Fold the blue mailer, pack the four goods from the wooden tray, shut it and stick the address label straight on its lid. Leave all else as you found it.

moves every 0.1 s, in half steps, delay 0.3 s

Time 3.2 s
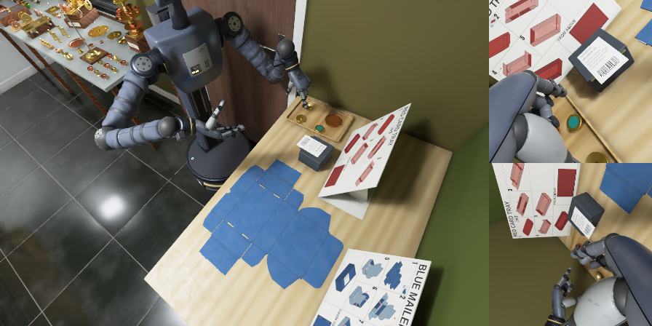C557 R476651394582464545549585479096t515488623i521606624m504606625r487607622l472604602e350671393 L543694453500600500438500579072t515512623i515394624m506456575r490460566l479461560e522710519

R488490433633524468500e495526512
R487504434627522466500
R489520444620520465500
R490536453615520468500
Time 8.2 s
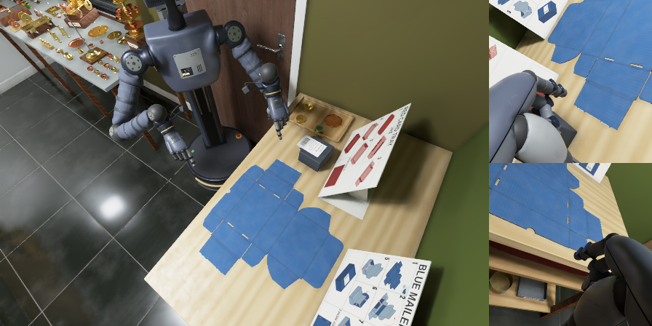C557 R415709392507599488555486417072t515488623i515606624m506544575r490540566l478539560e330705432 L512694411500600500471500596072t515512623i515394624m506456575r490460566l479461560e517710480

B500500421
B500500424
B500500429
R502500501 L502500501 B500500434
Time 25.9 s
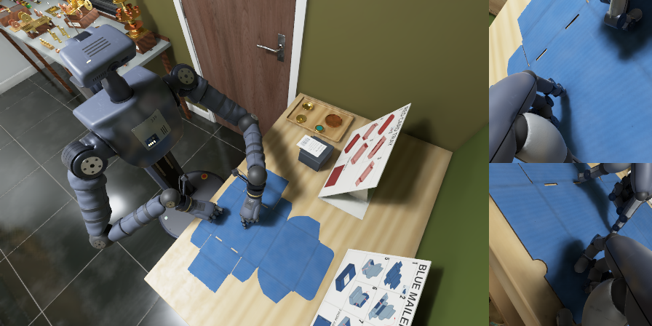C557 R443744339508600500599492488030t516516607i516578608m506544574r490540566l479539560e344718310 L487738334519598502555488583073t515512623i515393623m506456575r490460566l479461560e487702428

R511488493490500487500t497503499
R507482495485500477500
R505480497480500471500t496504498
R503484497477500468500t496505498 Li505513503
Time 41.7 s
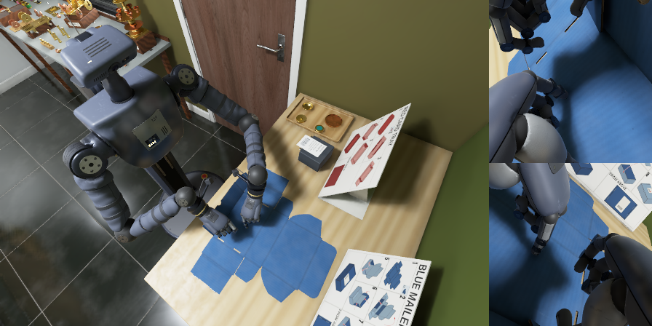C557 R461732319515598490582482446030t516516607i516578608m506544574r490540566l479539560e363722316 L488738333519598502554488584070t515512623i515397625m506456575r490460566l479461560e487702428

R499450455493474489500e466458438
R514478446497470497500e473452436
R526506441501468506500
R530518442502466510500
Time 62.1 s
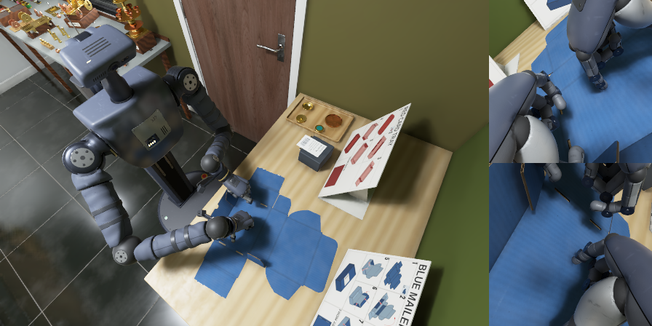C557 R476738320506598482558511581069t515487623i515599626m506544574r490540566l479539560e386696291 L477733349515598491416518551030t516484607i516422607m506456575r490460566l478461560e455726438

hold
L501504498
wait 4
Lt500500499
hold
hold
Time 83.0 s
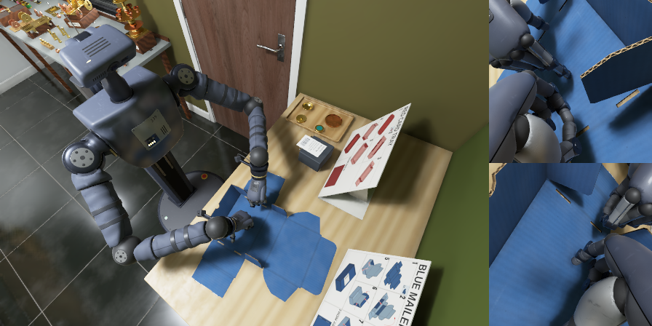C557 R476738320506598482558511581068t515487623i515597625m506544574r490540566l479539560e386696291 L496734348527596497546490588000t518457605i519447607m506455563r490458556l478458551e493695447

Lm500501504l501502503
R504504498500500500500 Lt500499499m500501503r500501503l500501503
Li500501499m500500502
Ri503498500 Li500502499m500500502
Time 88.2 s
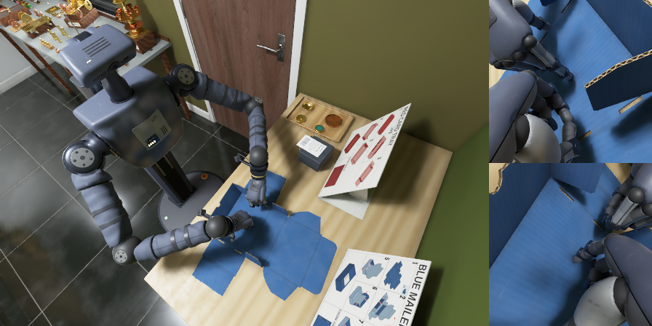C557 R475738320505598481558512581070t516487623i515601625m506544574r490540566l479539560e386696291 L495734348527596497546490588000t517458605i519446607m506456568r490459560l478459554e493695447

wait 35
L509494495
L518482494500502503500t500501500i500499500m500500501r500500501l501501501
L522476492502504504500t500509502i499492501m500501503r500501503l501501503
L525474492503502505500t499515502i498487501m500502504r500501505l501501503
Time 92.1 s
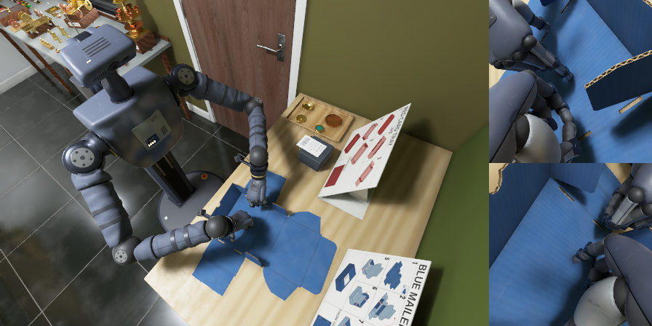C557 R475738320505598481558512581070t516487623i515601625m506544574r490540566l479539560e386696291 L495734348527596497546490588000t517458605i519446607m506456568r490459560l478459554e493695447

L526472490503502505500t500514501i499487500m500501504l500501503
L529472490502504504500t500510501i499492500
Ri505490502 L531476487502504504500t500505500m500499503r500500501l500500502
L534480484503502505500t500503499m500499502
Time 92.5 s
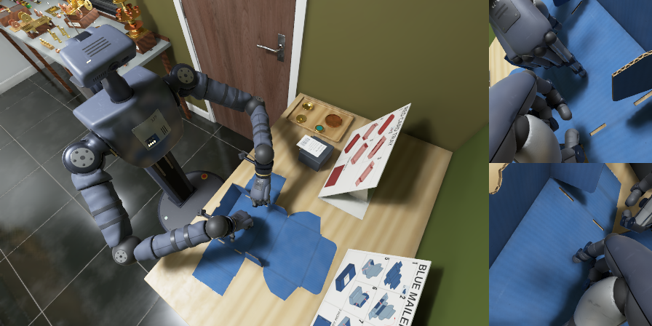C557 R475738320505598481558512581070t516487623i515601625m506544574r490540566l479539560e386696291 L500728347524597498548490587007t517468607i518436608m506458571r490460564l479461557e495693444

L535490483503500505500t500501499
L536496478503500505500
L538502477503500505500
L538504477503500505500
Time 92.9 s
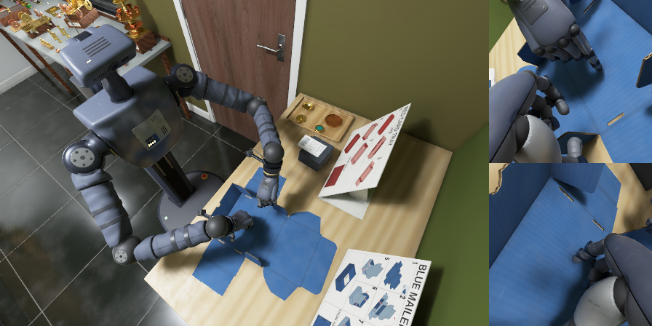C557 R475738320505598481558512581070t516487623i515601625m506544574r490540566l479539560e386696291 L506722344521598499550490586017t517476607i517431608m506457574r490460566l479461559e498689440

L538506477503500505500
L536508478503498505500
L531518482505498504500
L524528486503500503500
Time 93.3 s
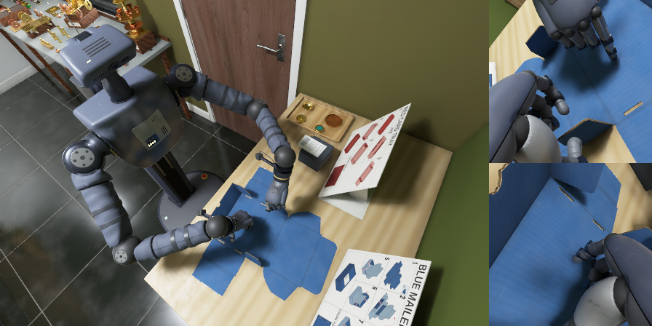C557 R475738320505598481558512581070t516487623i515601625m506544574r490540566l479539560e386696291 L513722340517599501551490586017t517476606i517431608m506457574r490460566l479461560e498686433

L516534490
L508536494
L504534498
L503528500
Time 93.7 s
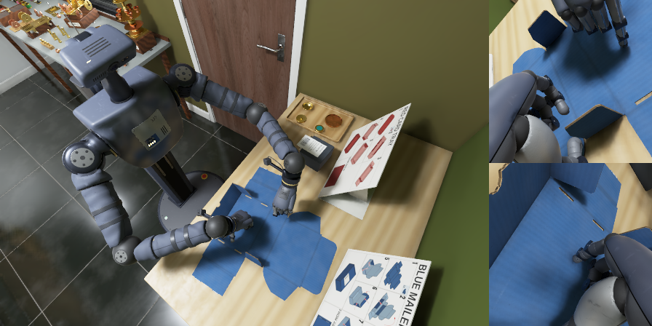C557 R475738320505598481558512581070t516487623i515601625m506544574r490540566l479539560e386696291 L519726337514599504550490586017t517476606i517431608m506457574r490460566l479461560e498685426

L503520500
hold
hold
Ri505490503 Lt500495500i500505500
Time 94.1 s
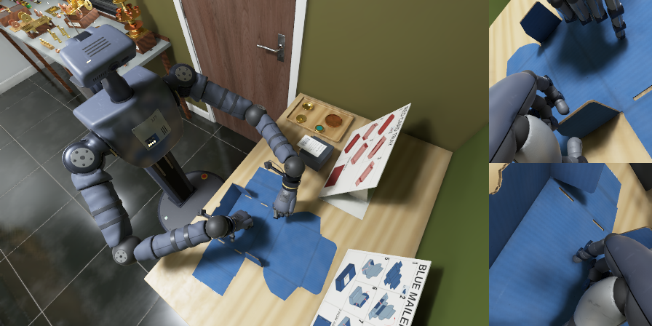C557 R475738320505598481558513581070t516487623i515601625m506544574r490540566l479539560e386696291 L519731336515599503550490586017t517476606i517431608m507457572r490460566l479461560e497687425

hold
Li501505500
Li501505500
Lt500499500i500505500
Lt500498500i500505500
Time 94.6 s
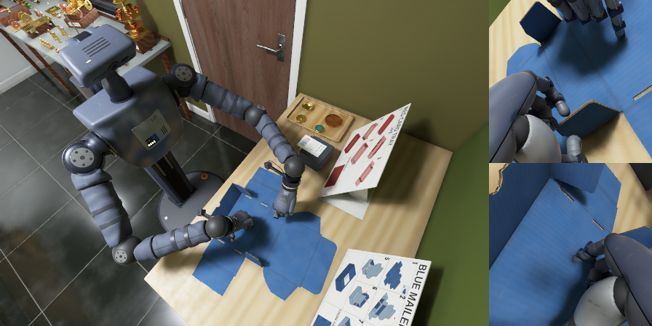C557 R475738320505598481558513581070t516487623i515601625m506544574r490540566l479539560e386696291 L519731336515599503550490586012t517472607i517434608m507457571r490460566l479461560e497687425

Lt500497500i500505500
Lt500496500i501505500
Lt501496500i501506500
Lt501496500i501506500
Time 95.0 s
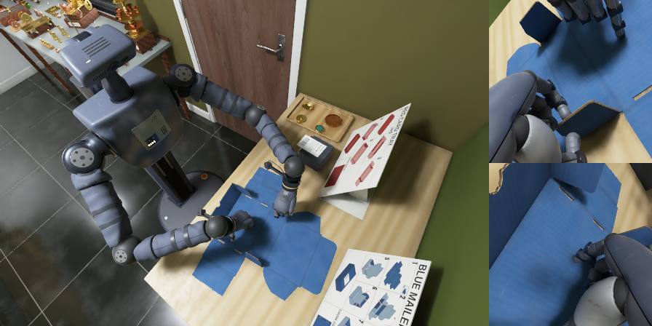C557 R475738320505598481558513581070t516487623i515601625m506544574r490540566l479539560e386696291 L519731336515599503550490586006t517470607i518440608m507457571r490460566l479461560e497687425

Lt500497500i500500499
L503512500t500497500i500499499
Lt500501499i500502499
Lt500498498i501506498m500500499r500500499l500500499
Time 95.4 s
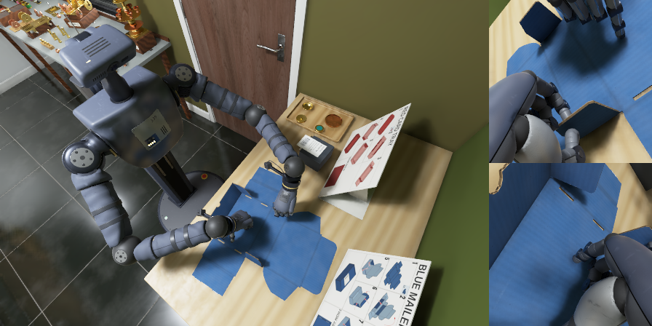C557 R475738320505598481558513581070t516487623i515601625m506544574r490540566l479539560e386696291 L519731336515599503550490586000t518465607i519445609m507457571r490460566l479461560e497687425

Lt501495496i502509496m500500497r500500497l500500497
Lt501492495i502509495l501500497
Lm500500497r500500497
Lt501491496m500500497r500500497l501499498
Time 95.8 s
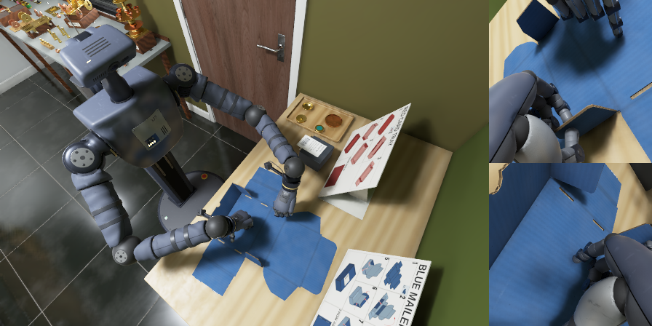C557 R475738320505598481558512581070t516487623i515601625m506544574r490540566l479539560e386696291 L519732337515599504550489586000t518465606i519448607m506457574r490460566l479461559e496688425

Lt501491496i502508495m500500497l500500498
Lm500500497r500500497l500500498
L504502498m500500497r500500497l500500498
hold
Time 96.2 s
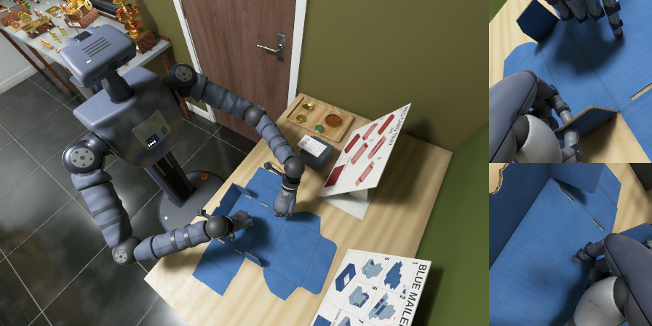C557 R475738320505598481558512581070t516487623i515601625m506544574r490540566l479539560e386696291 L519732336515599503551490586000t518464606i519449607m507456570r490460562l479461556e496688425

Lm500500497r500499498l500499498
hold
Lm500500497r499499498l500499498
hold
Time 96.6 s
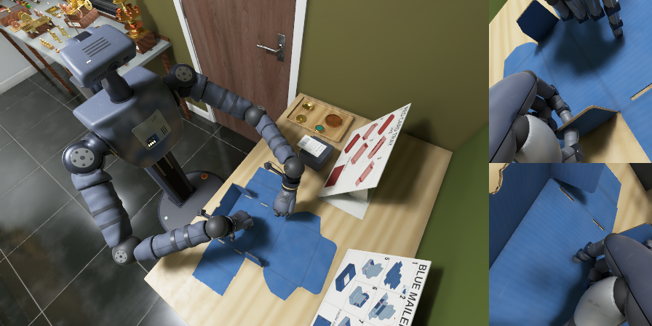C557 R475738320505598481558512581070t516487623i515601625m506544574r490540566l479539560e386696291 L519732336515599503551490586000t518464606i519449607m507456567r490460559l479460553e496688425

Ri506490502
Li502509495m500499499r500498499l500499499
hold
hold
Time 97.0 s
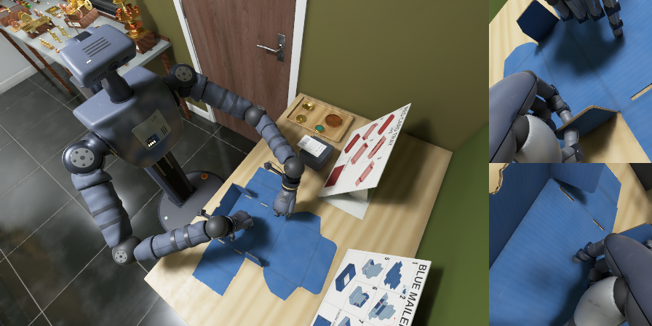C557 R475738320505598481558512581070t516487623i515601625m506544574r490540566l479539560e386696291 L519732336515599503551490586000t518464606i519449607m507456563r490459556l478459551e496688425

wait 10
Ri505490503
hold
hold
hold
hold
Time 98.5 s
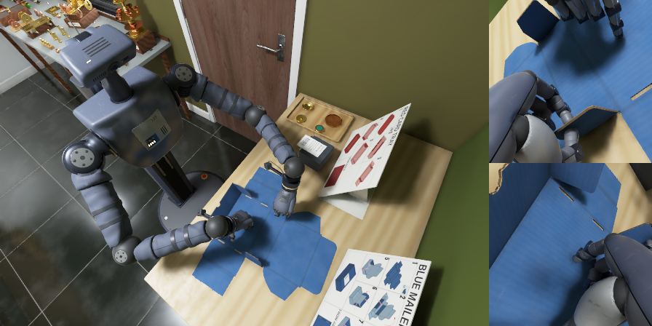C557 R475738320505598481558512581070t516487623i515601625m506544574r490540566l479539560e386696291 L519732336515599503551490586000t518464606i519449608m507455563r490457556l478458550e496688425

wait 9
L497498503
L489490507498500499500
L484488510498500496500
L479488513498498496500
L473488514i502509493
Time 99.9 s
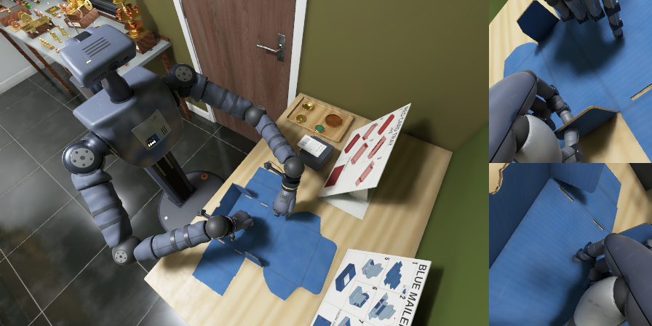C557 R475738320505598481558512581070t516487623i515601625m506544574r490540566l479539560e386696291 L518732337515599503551490586000t518464606i519449608m507455563r490457556l478458550e496688426

L472490515500500497500
L470494517498500496500
L470496517498500496500
L472500515
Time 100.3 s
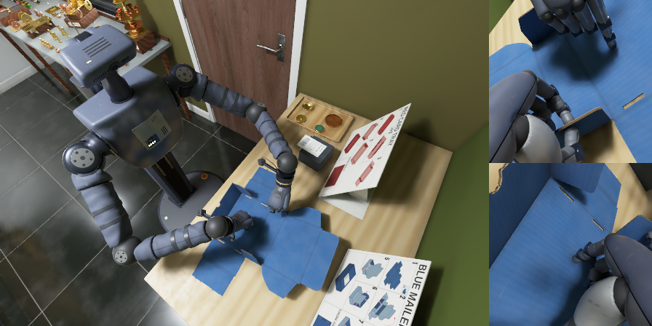C557 R475738320505598481557512581070t516487623i515601625m506544574r490540566l479539560e386696291 L514729339518598501549490586000t518464607i519449608m507455563r490457556l478458550e497689431

L477502512498500499500
L486502507
hold
hold
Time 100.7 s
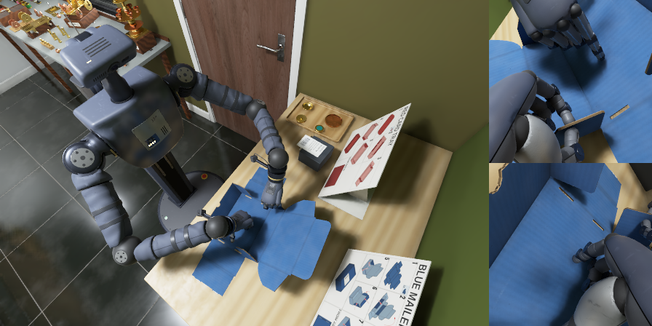C557 R475738320505598481557512581070t516487623i515601625m506544574r490540566l479539560e386696291 L508727343521598500549490586000t518464607i520449608m507455563r490457556l478458550e497690437

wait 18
Ri504491502
hold
hold
hold
hold
hold
hold
hold
hold
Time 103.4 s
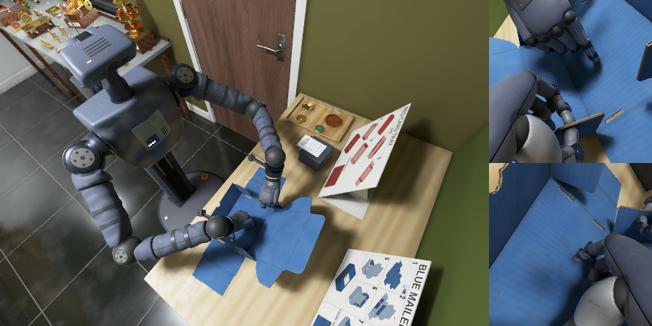C557 R475738320505598481557512581070t516487623i515601625m506544574r490540566l479539560e386696291 L507728343521598499549490587000t518464607i520449607m507455563r490457556l478458550e496691439

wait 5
L489504504500498500500t502489494i502510493l500500501
L480508509500498497500t502484490i503514489
L473512514500500497500i503515489
L470516517500500497500t503483489i504516488
L470522517498500496500l501500500
L472524515498500496500
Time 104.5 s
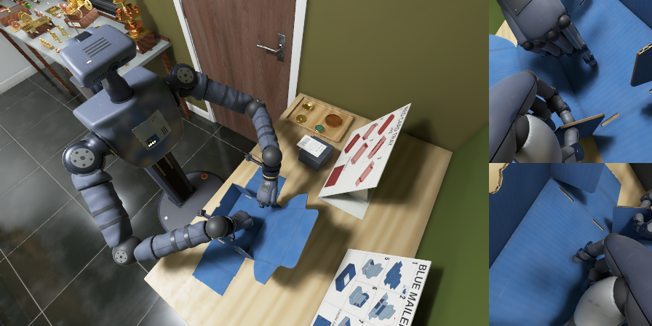C557 R475738320505598481557512581070t516487623i515601625m506544574r490540566l479539560e386696291 L504728345523597499548490587000t518464607i519449607m507455563r490457556l478458551e496692441

L477524515500498497500e495506522
L483522512
L488516505500500500500
hold
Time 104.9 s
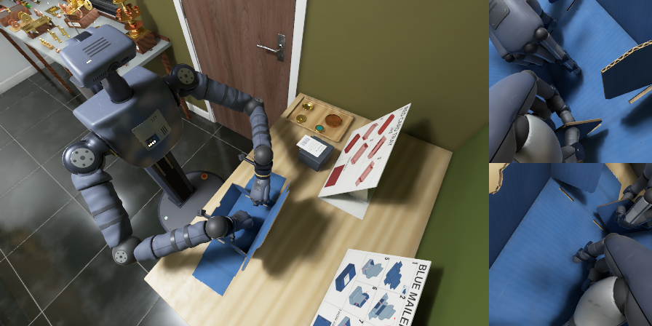C557 R475738320505598481557512581070t516487623i515601625m506544574r490540566l479539560e386696291 L498732348527596497548490587000t519464607i519449607m507455563r490457556l478458551e494694446

hold
L499506502
hold
hold
hold
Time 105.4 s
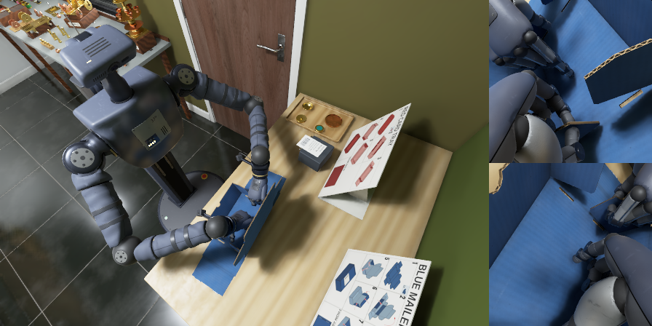C557 R475738320505598481557512581070t516487623i515601625m506544574r490540566l479539560e386696291 L497734348528596496547490588000t519464607i519449607m507455563r490457556l478458551e494695448

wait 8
Ri505490502
hold
hold
Ri505490503
hold
hold
hold
hold
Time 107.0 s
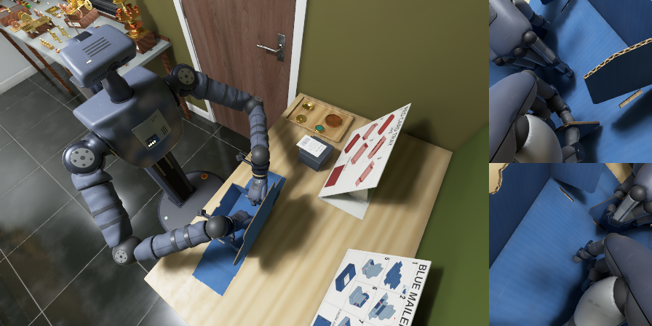C557 R475738320505598481557512581070t516487623i515601625m506544574r490540566l479539560e386696291 L497734349527596496547490588000t519464607i519449607m507455563r490457556l478458551e494695448

hold
hold
Lt501483489i504516489
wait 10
R494524501490496512500
R496510502490494512500
R495488506490492512500
R492462506492492509500
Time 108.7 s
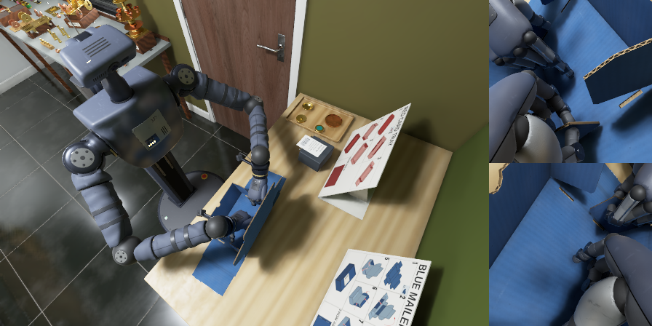C557 R475738320505598481557513581070t516487623i515601625m506544574r490540566l479539560e386696291 L497734349527596496547490588000t518464607i519449607m507455563r490457556l478458551e494695448

R486434501502496501500i501500500
R475422492511502499500i496511497
R465434486523504498500i495513496
R460450482528504497500
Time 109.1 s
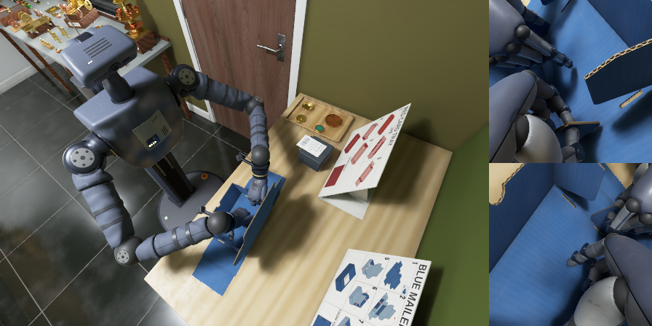C557 R474732321502598479553517583065t516487623i520592628m506544574r490540566l479539560e388693290 L497734348527596496547491588000t518464607i519450607m507455563r490457556l478458551e494695448

R457462483529504496500
R460466485529506496500i500502500
R471476489523504498500i500501500
R482486493514502499500
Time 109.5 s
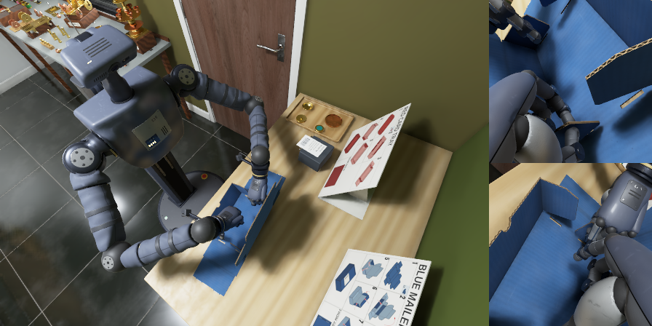C557 R466719319504600495555502583072t515487623i515605624m506544574r490540566l479539560e381691286 L496733348527596496547491588000t518464607i519450607m507455563r490457556l478458551e494695448

R493494496
hold
R502502501500500500500
R502502501
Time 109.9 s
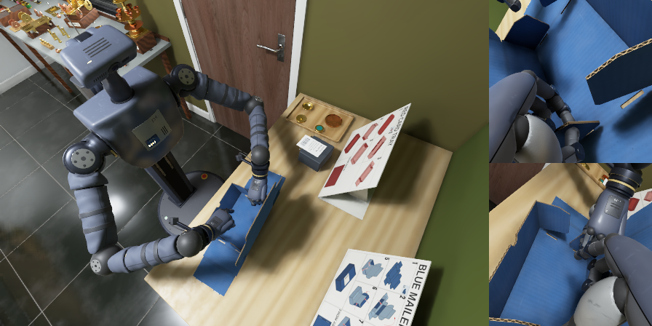C557 R461714317507599510557488581073t516487623i515606624m506544574r490540566l479539560e372692284 L496733348527596496547491588000t518464607i519450607m507455563r490457556l478458551e494695448

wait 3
Rt500501500
Rt517506501i501507497m500500505r500500501
Rt546537498i504517492m498510532r500498514l500499504
Rt558567481i508529481m497553551r497524546l496507528
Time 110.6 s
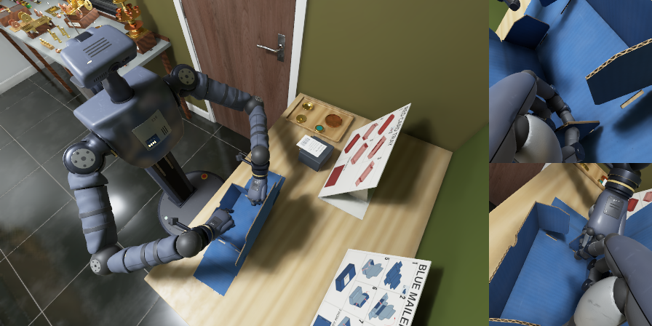C557 R461714317507599510557488581073t516487623i515606624m506544574r490540566l479539560e372692284 L496733348527596496547491588000t518464607i519450607m507455563r490457556l478458551e494695448

Rt538589461i509526481m498597529r493575548l488539544
Rt498582455i507516486m500597494r493604512l479576524
Rt480552470i504507494l484575497
Ri502506494l494543484
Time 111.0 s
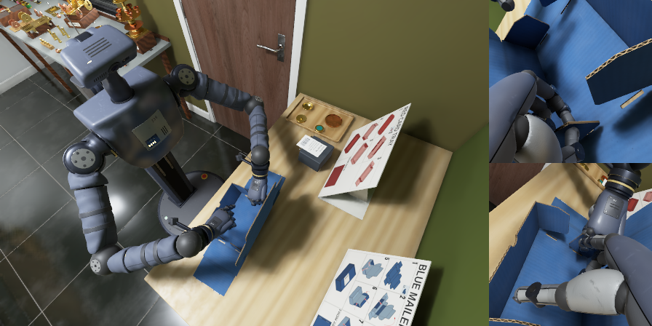C557 R461714317507599510557488581051t572534614i521629611m503572621r489548601l481541578e372692284 L496733348527596496547491588000t518464607i519450607m507455563r490457556l478458551e494695448

Rt489508496m500505494r500509492l501511491 Lt500482488i503515490
R498502499i500502498m500502498r500503497l501505495
R495508496505500497500t497502499i500501499 L500508503
R492518494512500495500
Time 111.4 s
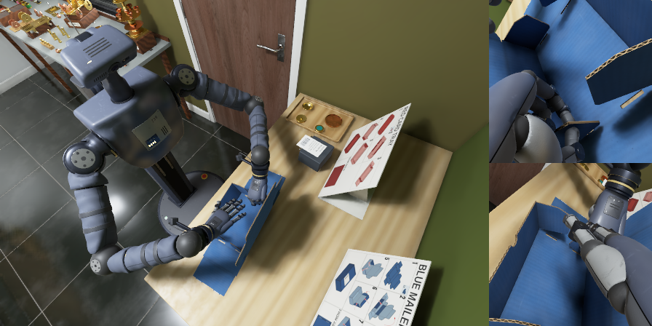C557 R461714317507599510557488581031t560601576i527642599m504652604r483643599l459618590e372692284 L496733348527596496547491588000t518464607i519450607m507455563r490457556l478458551e494695448

R483534489522500492500i500500499 L497510503
R476546485529500487500t501500500 L497512503
R473552483531500484500 L497512503
R473552483533500486500 L497510503
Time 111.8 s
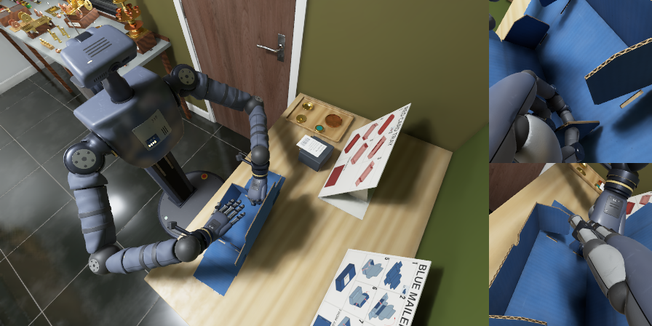C557 R459717316509598516557481580030t556604575i527644597m504654602r483645597l460623585e369693284 L496734349527596496547491588000t518463607i520450607m507455563r490457556l478458551e494695448

R474554484533500486500
R476554485531500487500t498501500
R489552485523500491500
R504546485512500495500
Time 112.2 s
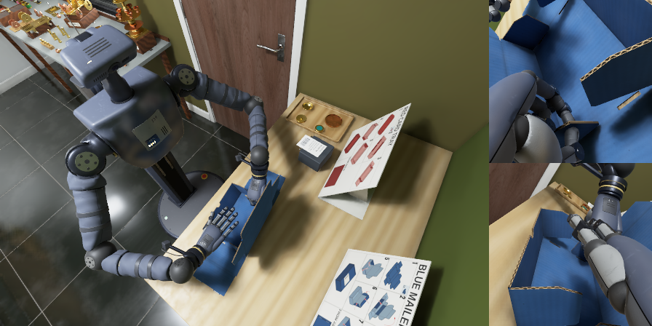C557 R454727313520590539553457573030t558603575i527643597m504654602r483645597l460623585e359701289 L496734349527596496547491588000t518463607i520450607m507455563r490457556l478458551e493695449

R516532487504498498500t501500500
R524516486
R526510485
R526510485t499500500
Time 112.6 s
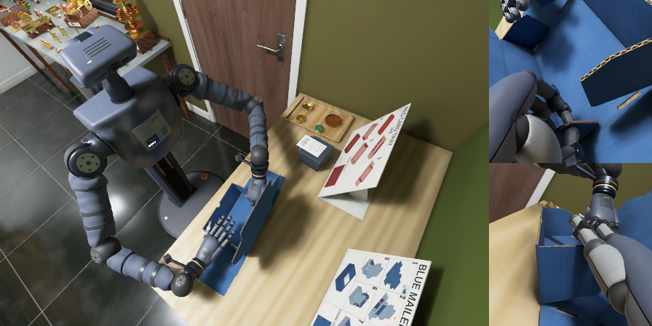C557 R452738311526581552550443565030t556604575i527643597m504654602r483645597l460623585e357707294 L496734349527596496547491588000t518463607i520450607m507455563r490457556l478458551e493695449

R526510485t498500501
R526512488
R520514491500500503500
R515514494502498504500
